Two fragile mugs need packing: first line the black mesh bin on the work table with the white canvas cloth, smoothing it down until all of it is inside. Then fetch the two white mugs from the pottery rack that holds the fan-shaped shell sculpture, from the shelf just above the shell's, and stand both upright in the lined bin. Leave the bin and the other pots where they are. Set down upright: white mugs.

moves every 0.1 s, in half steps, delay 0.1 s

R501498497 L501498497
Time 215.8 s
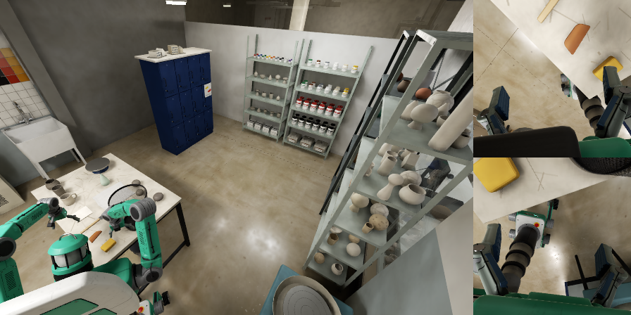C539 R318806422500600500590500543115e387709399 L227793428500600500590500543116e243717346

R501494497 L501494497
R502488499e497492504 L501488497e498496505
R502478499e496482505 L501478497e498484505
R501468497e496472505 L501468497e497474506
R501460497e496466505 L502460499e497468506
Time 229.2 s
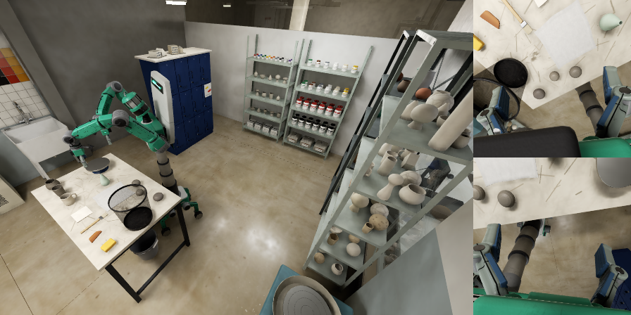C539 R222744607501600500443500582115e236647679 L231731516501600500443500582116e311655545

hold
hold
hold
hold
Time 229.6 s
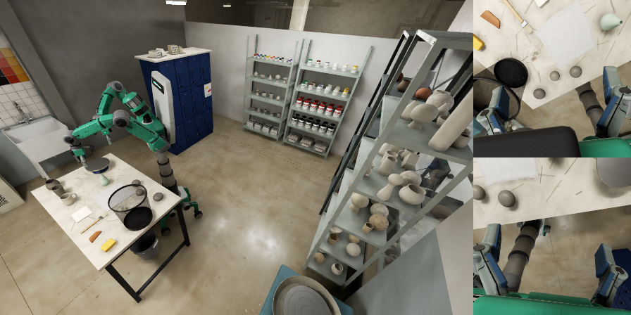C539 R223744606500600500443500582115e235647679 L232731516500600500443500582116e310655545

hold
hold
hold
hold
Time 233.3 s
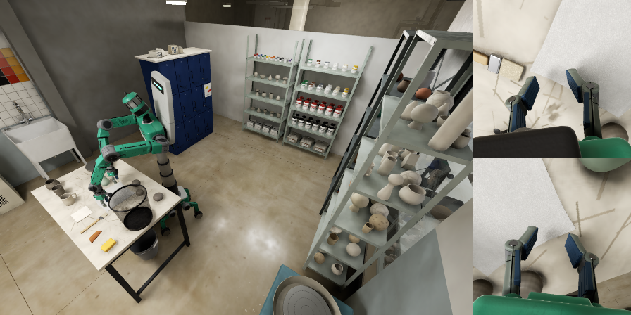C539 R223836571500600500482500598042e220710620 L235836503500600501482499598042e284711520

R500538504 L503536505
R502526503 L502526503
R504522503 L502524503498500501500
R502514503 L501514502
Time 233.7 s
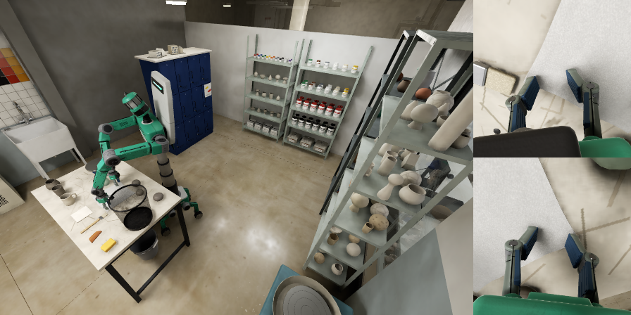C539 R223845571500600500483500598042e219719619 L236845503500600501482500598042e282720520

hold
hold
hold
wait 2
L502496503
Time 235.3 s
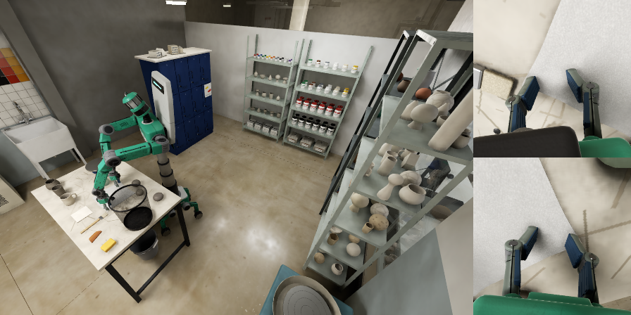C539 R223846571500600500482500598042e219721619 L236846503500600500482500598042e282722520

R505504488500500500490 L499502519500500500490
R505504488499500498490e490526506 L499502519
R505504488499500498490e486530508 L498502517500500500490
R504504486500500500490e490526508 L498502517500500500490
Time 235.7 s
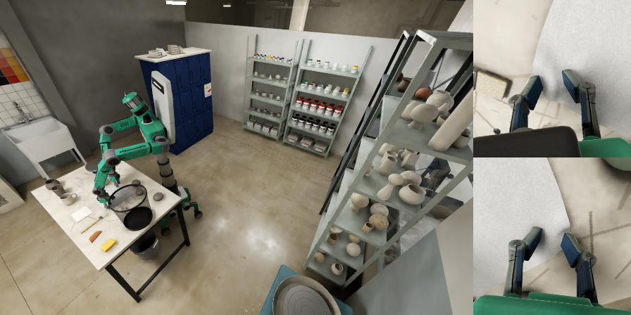C539 R224846569500600500482500598031e219723619 L235846506500600500482500598032e281721522

R502504492498500501490e497522499 L499502514502500499490
R503504498497500499490e497514502 L500502509502500499490
R503504501499500498490e498512501
R501504502500500500491e499508503 L502502503500500500490
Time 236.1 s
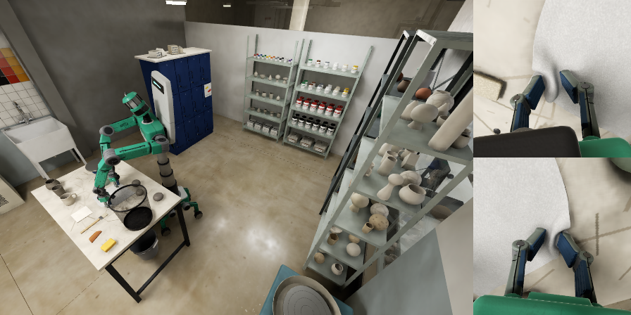C539 R224846567500600500482500598016e218725619 L235846508500600500482500598022e280721523

R501502502500500500494 L502502503500500500490
R502502503500500500493 L502502503500500500490
R502504503500500500494
R501502502500500500494
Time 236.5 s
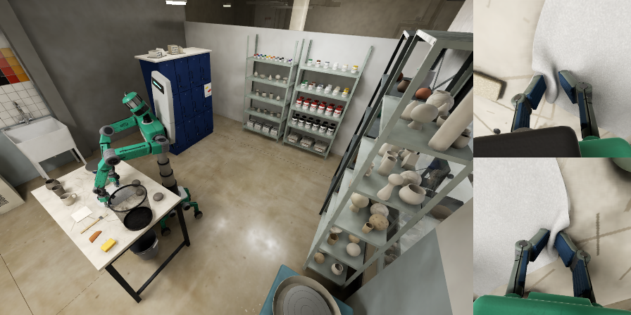C539 R224846567500600500483500598011e219725619 L235846508500600500482500598022e280721523

L502500503500500500494
L502500503500500500494
L501502502500500500494
hold
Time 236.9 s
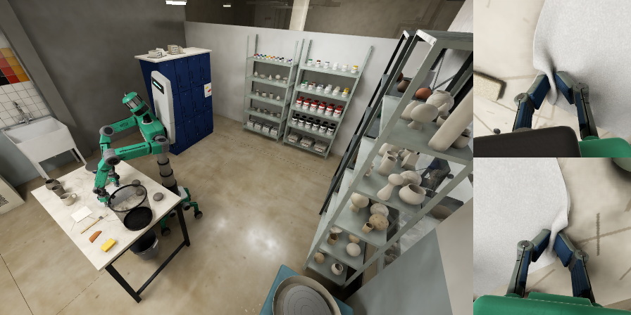C539 R224846567500600501483499598006e219725619 L235846508500600500482500598007e280721523

R502502503498500501490
hold
hold
L502500503
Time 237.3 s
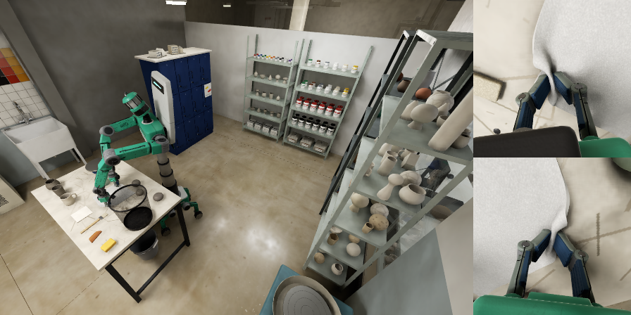C539 R224846567499600500483500598004e219725619 L235847508500600500482500598006e280721523

hold
hold
R502476499497500499500 L501474506502500499500
R503450494495500498500 L500448512504500500500
R503434489494500497500 L497430515507500501500
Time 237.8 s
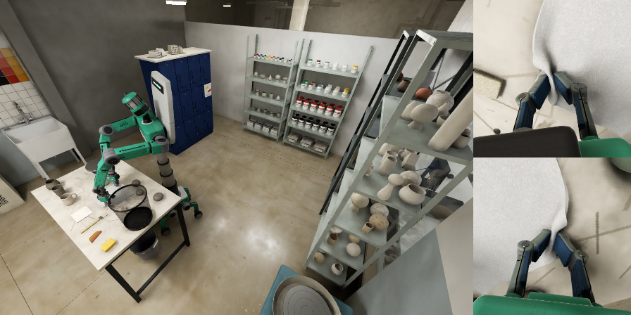C539 R224844566500600498483502598004e219724619 L235844508500600501482499598006e281720523

R505432488494500497500 L500430521508500502500
R505430484490500499500 L499428523510500501500
R505428481487500498500e487460518 L497428527512500500500
R506428478487500498500 L495426528513500502500
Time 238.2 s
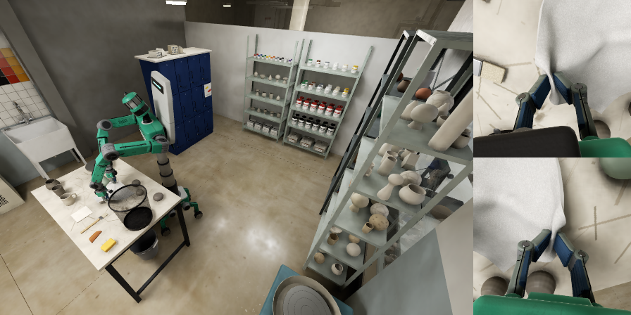C539 R225830562501600492483508598004e218712621 L234829512499600507482492598006e284708521

R504426479489500497500 L497424527513500502500
R505414484492498498500 L498412522510500501500
R503402489495500498500e490450531 L499398514
R503390496497500499500e490446535 L499386510
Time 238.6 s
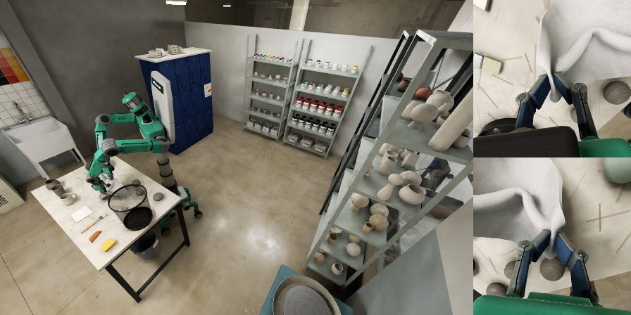C539 R225813558502599485482515597004e217701626 L233812516497599515482485597006e290696519

R502386503e494444538 L501384506
R501386502e497448536 L505384502
R503386496500498500500e498456533 L511384499502498499500
R504386491500492500500e498464529 L519384497502492499500
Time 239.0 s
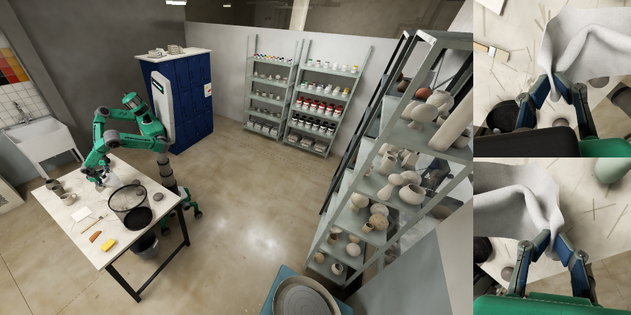C539 R226790557503599485482516597004e217687634 L234788517497599515482485597006e298681522

R506386485500484500500e496474523 L526386493500482500500e553444505
R506388478500478500500 L531390490500478500500e557446507
R507390476500476500500 L536390487502478499500
R506390474500476500500 L539390488502476499500
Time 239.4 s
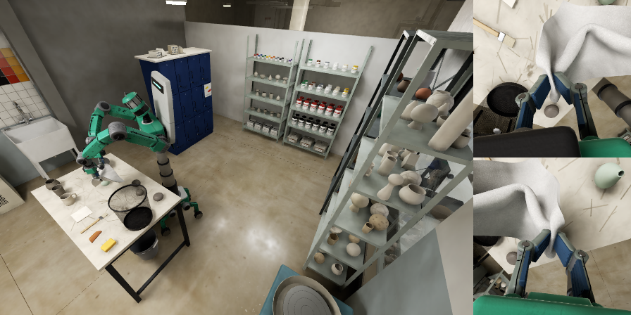C539 R227766553504599485471516594004e217680639 L239765514494599515470484594006e311666524

R508390473500476500500 L539390488499476498500
R511390474500476500500e515500485 L539392488499476498500
R509390475500476500500 L539392488502476499500
R506392474500476500500 L538392486502476499500
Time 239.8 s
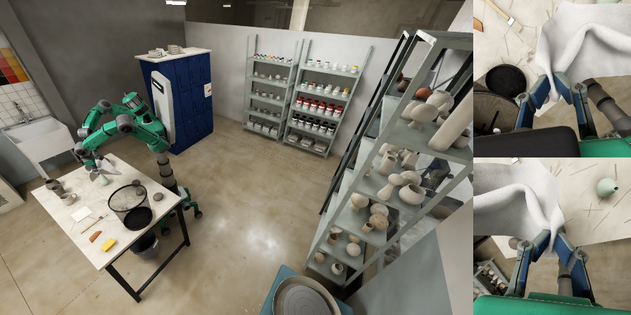C539 R228743547507599486455515588004e220676639 L248742511492599514454484587006e324655529

R507398476500476500500 L536398487499478498500
R507434487 L524434494499486498500
R503476498 L507474501
hold
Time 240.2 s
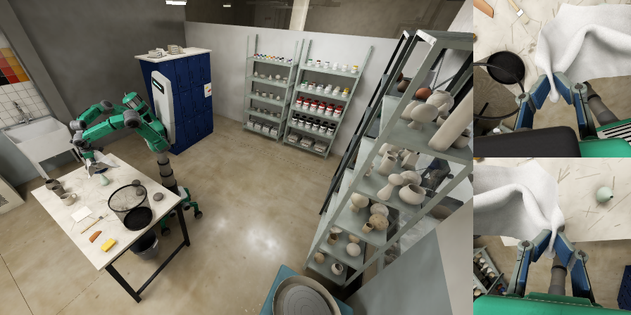C539 R230726542509599488444515582004e226675635 L254725508491599513444484581006e334649535

R495502503499498498500
hold
hold
hold
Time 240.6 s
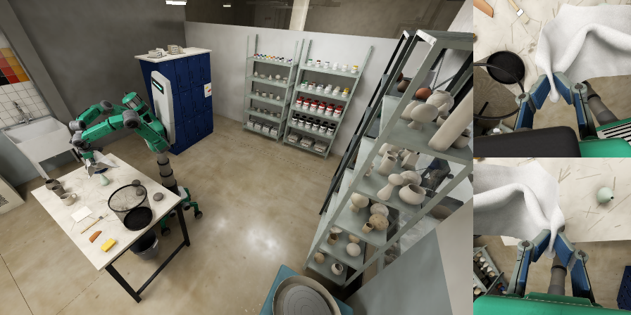C539 R229726542510599487444516581004e226676635 L253726508491599513444484581006e334649535

R503496505
R503496505
R502494508
hold
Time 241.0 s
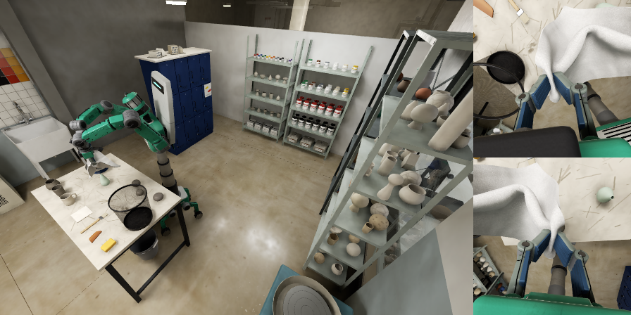C539 R230726542509599487444516581004e226675635 L253726508491599513444484581006e334649535

hold
hold
hold
hold
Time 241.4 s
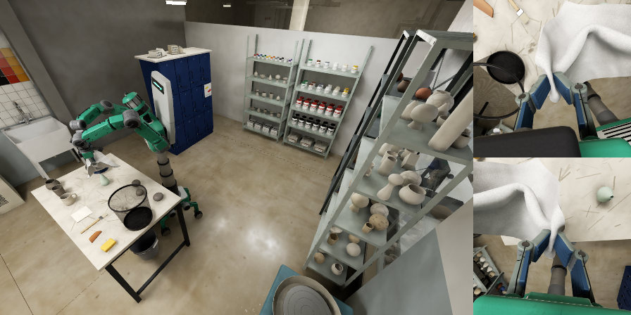C539 R230726543509599487444516581004e226675635 L253726508491599513444484581006e334649535

hold
hold
B499504508
B498512523
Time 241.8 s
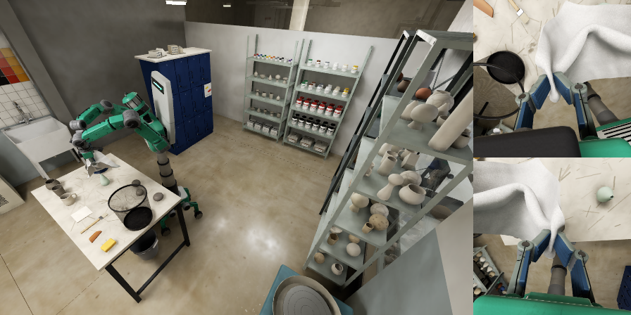C539 R230726542509599487444516581004e226675635 L254726508491599513443484581006e334649535

B497522540
L514498492 B496529554
R519498485502500503500 B495533561
B494533561
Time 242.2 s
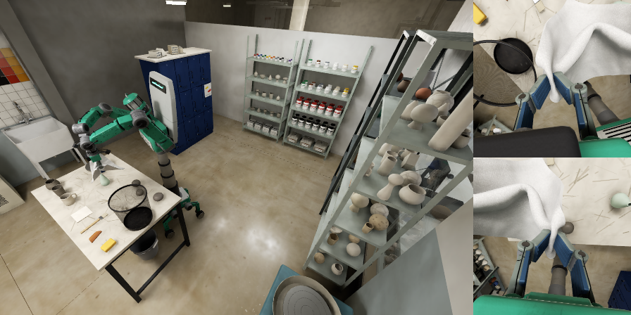C539 R247726527512599488434517573004e233675619 L275725496490599511434485573006e350649531

B495529553
B496520539
B498509521
hold
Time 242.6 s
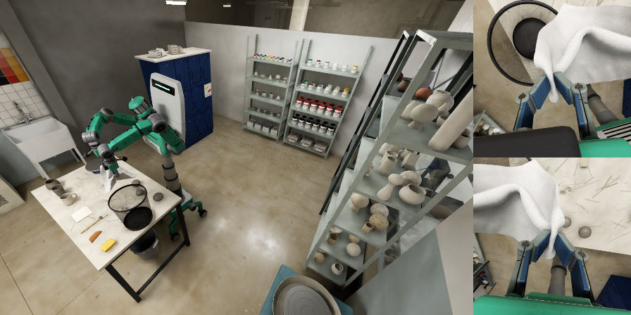C539 R277726506510599491424514564004e245675598 L309727479487599511424483563006e375649528

hold
hold
hold
hold
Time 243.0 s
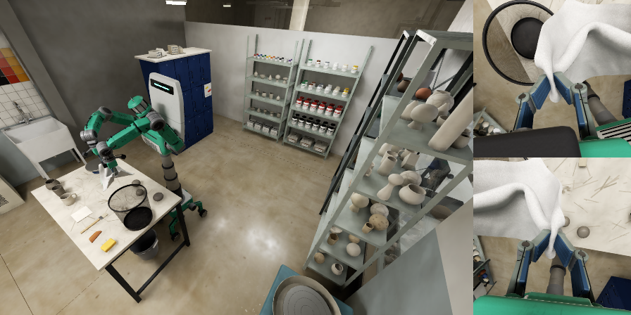C539 R270725511513599490424516563004e243674599 L303725484489599510424485563006e374648530

hold
hold
hold
hold
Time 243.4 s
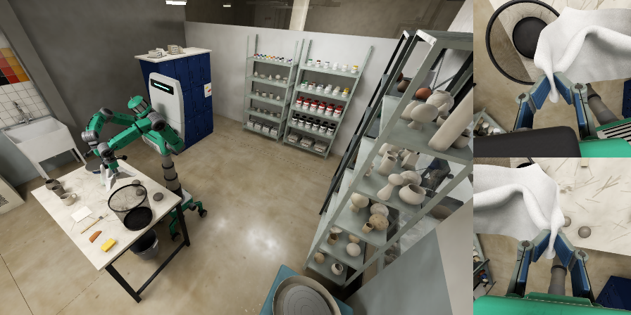C539 R274726508512599491424515563004e246675597 L306726481488599510424484563006e376649529

hold
R494496510 L494494510 B500500500
hold
hold
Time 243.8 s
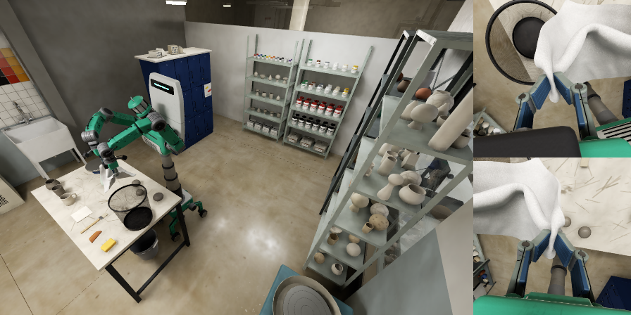C539 R273726509512599490424516563004e245675597 L305726482488599510424484563006e376649529

hold
L503498501
hold
hold
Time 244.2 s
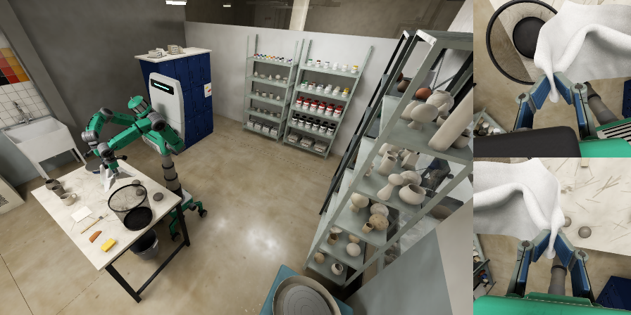C539 R274726508512599490424515563004e246675597 L306726482488599510424484563006e376649529

hold
hold
hold
hold
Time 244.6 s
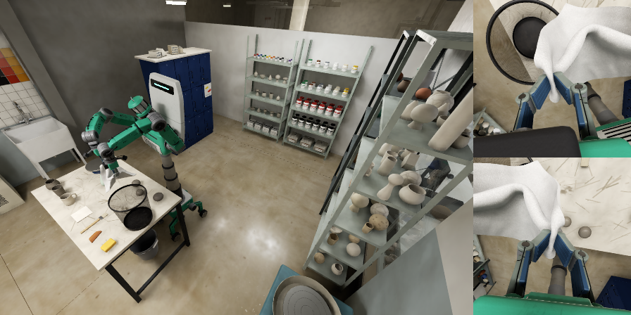C539 R274726509512599490424515563004e246675597 L306726482488599510424484563006e376649529

hold
hold
hold
hold
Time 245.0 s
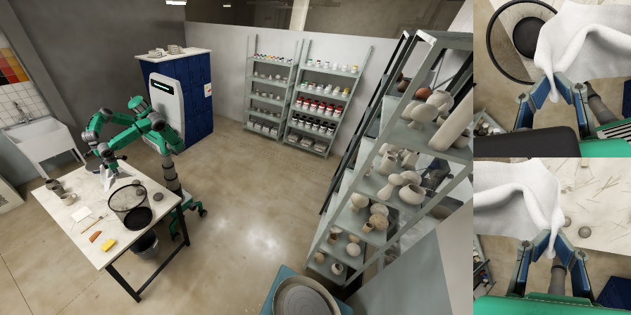C539 R274726509512599490424515563004e246675597 L306726482488599510424484563006e376649529

hold
R497526506 L497526506
R492556507 L494554506
R490572506 L493570504
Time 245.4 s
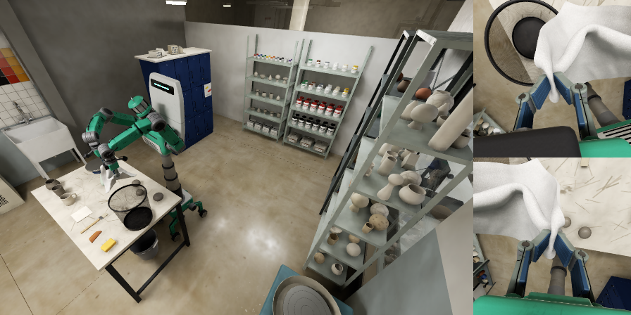C539 R274730509512599490424515563004e245675597 L306730482488599510424484563006e376649528

R490568506 L495568503
R491562509500498500500e481526490 L499562503497500499500
R494554510499498503500e485526490 L504554503496500497500
R494552510502498503500 L505550502496500497500
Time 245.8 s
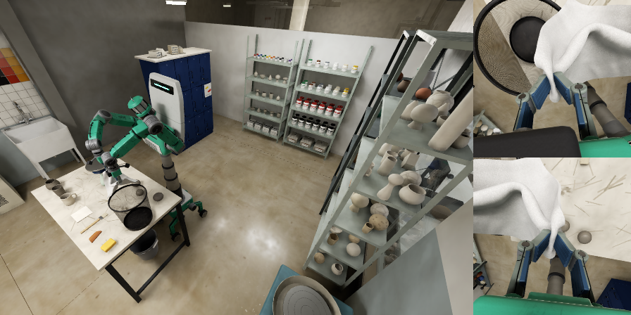C539 R272744509512599491424515563004e241679596 L305744482489599509424485563006e372652524

R494552510502500503500 L506550499496498497500
R494552510502500503500 L508550498495498496500
R492552511503500505500 L508550498495500496500
R491550509503500505500 L506548499495500496500
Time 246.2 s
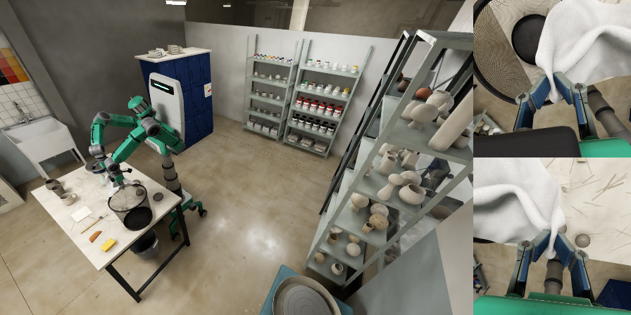C539 R270756511509599492423512563004e240682595 L306756481492599507423489563006e368655522

R493546508502500503500 L506546499
R498528508 L504528500
R498508505501498502500 L501508502499500498500
Re496514493
